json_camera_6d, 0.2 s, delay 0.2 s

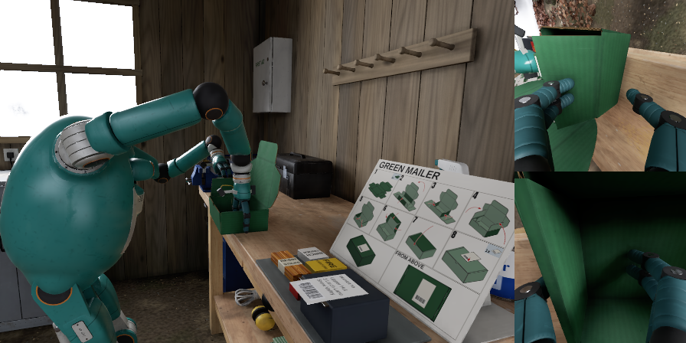R -50 180 1127, 1 99 15, -30 -14 94, 72, tips 0 -45 146, 12 44 146, -12 44 147. L -127 61 1342, 28 80 -52, -21 58 78, 70, tips 0 45 145, 12 -42 147, -12 -44 146. Base. Camera 375, 1 -99 -16
{"right": {"position": [-0.050, 0.180, 1.127], "rotation": [-0.955, 0.052, -0.293, -0.298, -0.143, 0.944], "gripper": 0.072, "thumb": [0.000, -0.045, 0.146], "index": [0.012, 0.044, 0.146], "middle": [-0.012, 0.044, 0.147]}, "left": {"position": [-0.127, 0.061, 1.342], "rotation": [-0.935, 0.108, -0.337, -0.214, 0.585, 0.783], "gripper": 0.070, "thumb": [0.000, 0.045, 0.145], "index": [0.012, -0.042, 0.147], "middle": [-0.012, -0.044, 0.146]}, "base": [0.000, 0.000, 0.000]}

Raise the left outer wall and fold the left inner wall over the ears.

{"right": {"position": [-0.051, 0.190, 1.129], "rotation": [-0.956, 0.053, -0.289, -0.293, -0.114, 0.949], "gripper": 0.079, "thumb": [0.000, -0.046, 0.146], "index": [0.012, 0.057, 0.147], "middle": [-0.012, 0.045, 0.147]}, "left": {"position": [-0.112, 0.092, 1.308], "rotation": [-0.945, 0.073, -0.318, -0.204, 0.628, 0.751], "gripper": 0.073, "thumb": [0.000, 0.045, 0.145], "index": [0.012, -0.046, 0.146], "middle": [-0.012, -0.044, 0.146]}, "base": [0.000, 0.000, 0.000]}
